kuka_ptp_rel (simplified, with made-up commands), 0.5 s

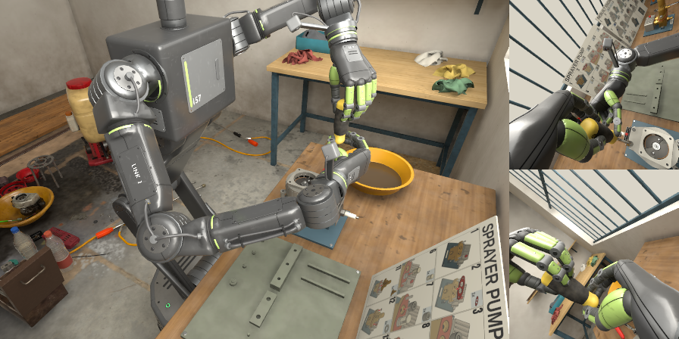R joints 40 27 -36 88 123 -58 20, 461 7 1085, -58 81 0, 81 58 -1, 20, tips 15 30 125, 23 64 125, 5 64 125, -10 43 56, -22 42 51. L joints 115 33 -94 109 91 -61 38, 453 13 1150, 0 0 -100, -73 68 0, 22, tips 16 -30 124, 21 -67 126, 4 -67 125, -13 -61 122, -28 -62 110. Torso joints 453. Base. Camera 605 -639 1476, -40 70 -60, 87 48 -2

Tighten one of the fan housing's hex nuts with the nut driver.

R: PTP_REL {A1 -6.34, A2 6.12, A3 -1.18, A4 14.20, A5 -11.11, A6 20.02, A7 10.81}
R: GRIP(4.6)
L: PTP_REL {A1 -4.25, A2 0.85, A3 3.84, A4 -4.05, A5 8.16, A6 0.49, A7 -20.77}
L: GRIP(6.0)
L: SET_thumb({thumb_x 0.5, thumb_y -7.6, thumb_z -5.6})
L: SET_index({index_x 0.1, index_y 5.2, index_z -3.0})
L: SET_middle({middle_x 0.2, middle_y 2.1, middle_z -1.0})
